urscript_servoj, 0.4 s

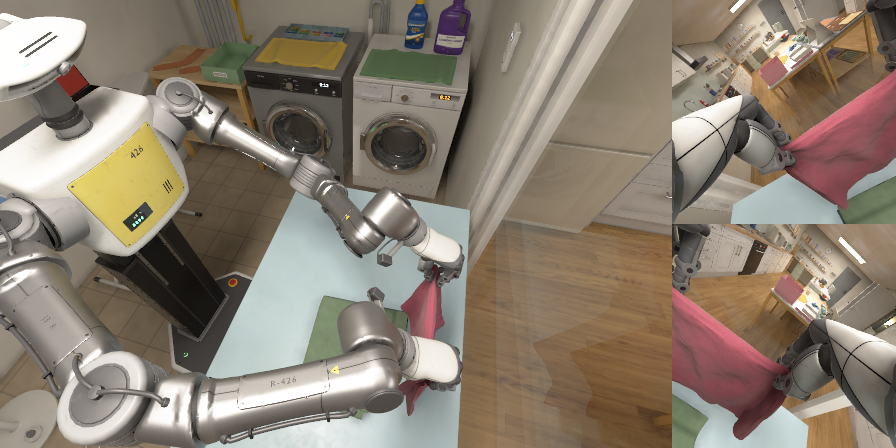R joints 83 37 -70 54 -110 49 -153, 858 -97 315, 14 2 -99, 97 22 14, 2, tips 16 35 134, 25 52 135, 2 54 137, -12 51 132. L joints 60 16 -32 77 13 -85 48, 830 100 315, 14 2 -99, -98 -12 -14, 3, tips 16 -34 135, 25 -51 135, 9 -54 137, -11 -53 132. Torso joints 805. Base. Camera 768 -300 986, -26 55 -80, 92 38 -4
servoj([1.4438, 0.6522, -1.2299, 0.9437, -1.9282, 0.8486, -2.6718]) # right
rq_move(249) # right
set_thumb([0.016, 0.035, 0.134]) # right
set_index([0.025, 0.052, 0.135]) # right
set_middle([0.002, 0.054, 0.137]) # right
set_ring([-0.012, 0.051, 0.132]) # right
servoj([1.0403, 0.2863, -0.5621, 1.3383, 0.2275, -1.4915, 0.8370]) # left
rq_move(249) # left
set_thumb([0.016, -0.034, 0.135]) # left
set_index([0.025, -0.051, 0.135]) # left
set_middle([0.009, -0.054, 0.137]) # left
set_ring([-0.011, -0.053, 0.132]) # left
set_torso([0.805])
set_base([0.000, 0.000, 0.0000])

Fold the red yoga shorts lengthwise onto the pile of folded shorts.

servoj([1.4315, 0.6109, -1.2310, 0.8670, -1.9714, 0.7573, -2.6741]) # right
rq_move(255) # right
set_thumb([0.020, 0.072, 0.117]) # right
set_index([0.019, 0.032, 0.125]) # right
set_middle([0.006, 0.041, 0.129]) # right
set_ring([-0.011, 0.051, 0.132]) # right
servoj([1.0387, 0.2882, -0.5839, 1.2644, 0.1776, -1.3606, 0.8456]) # left
rq_move(255) # left
set_thumb([0.021, -0.076, 0.116]) # left
set_index([0.019, -0.031, 0.125]) # left
set_middle([0.005, -0.041, 0.129]) # left
set_ring([-0.011, -0.051, 0.132]) # left
set_base([0.000, 0.000, 0.0001])
